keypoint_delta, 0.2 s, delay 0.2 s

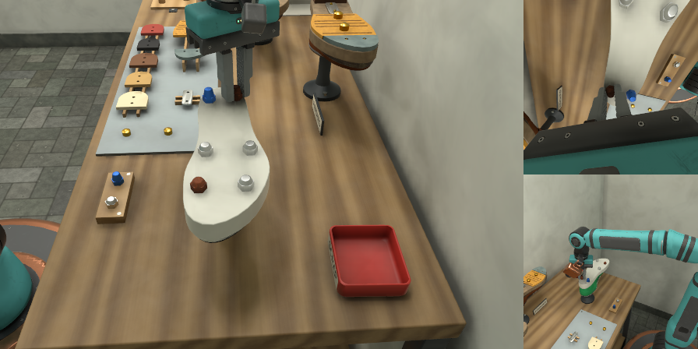R -32 316 543, 0 100 0, -85 1 -53, 15. Camera 1263, 1 66 75, 100 -1 0

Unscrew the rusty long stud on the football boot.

R500500500491500527509500473
